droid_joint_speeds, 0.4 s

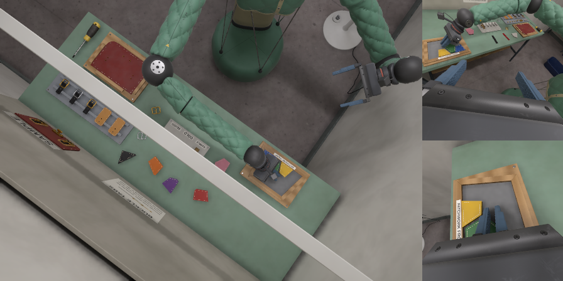R joints 90 22 -101 83 -89 32 0, 941 130 29, 36 63 -69, 87 -49 0, 12. L joints 37 45 2 130 -78 91 -5, 589 264 294, 26 -80 -54, -93 -35 7, 110. Torso joints 550. Base. Camera 908 -180 1259, -8 0 -100, -12 99 1

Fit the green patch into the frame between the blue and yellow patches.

[0.00, -0.02, 0.02, -0.04, 0.04, 0.03, -0.04, 0.89, 0.00, 0.00, 0.00, 0.00, 0.00, 0.00, 0.00, 0.00, 0.000, 0.000, 0.000, 0.000]
